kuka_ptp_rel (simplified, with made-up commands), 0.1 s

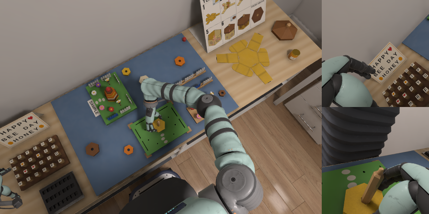R joints 58 36 -76 57 149 -106 -56, 397 -191 56, -36 -20 -91, -51 86 1, 53, tips 12 4 105, 20 68 106, 4 71 106. L joints 56 104 -56 128 88 -62 70, 419 354 320, 0 0 -100, -100 0 0, 81, tips 13 10 103, 18 -89 104, 3 -89 105. Torso joints 344. Base. Camera 161 -66 1098, 27 -17 -95, -53 -85 0

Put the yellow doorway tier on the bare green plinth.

R: PTP_REL {A1 -0.23, A2 -0.67, A3 0.06, A4 -1.22, A5 -0.23, A6 -0.07, A7 -0.63}
R: GRIP(38.2)
